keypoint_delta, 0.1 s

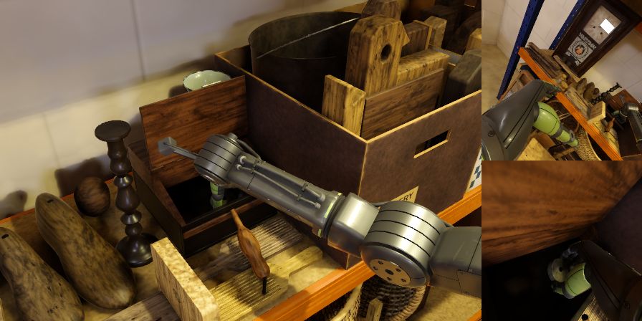R -45 592 709, -13 99 11, 35 -5 94, 44, tips 15 19 124, 21 79 126, 4 77 125, -12 72 122, -27 74 109. L -61 420 -2, 11 31 94, 99 -10 -9, 96, tips 15 12 123, 21 -106 124, 4 -106 125, -13 -107 122, -28 -104 102. Camera 630, -1 57 82, 100 2 0

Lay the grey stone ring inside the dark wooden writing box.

R501501500504499514494500486t502524494i499483497m500492499r500500500l500500500 L500500500500500500500500500
